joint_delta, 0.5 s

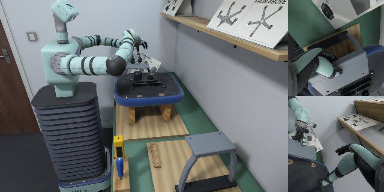R joints 86 57 -54 111 87 -59 49, 503 -13 453, 26 30 -92, 60 69 40, 81, tips 13 -10 103, 20 89 104, 5 90 105. L joints 53 77 -51 106 -85 58 -55, 505 207 288, 36 -92 -18, 6 -17 98, 18, tips 12 -28 104, 19 -58 105, 3 -58 103. Torso joints 297. Base. Camera 279 -1168 767, 18 86 -48, 98 -20 0

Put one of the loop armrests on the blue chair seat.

R500500500501499500501500t500500500i500500500m500500500 L485470471501449462536486t502475489i498514495m501513494 B500500500
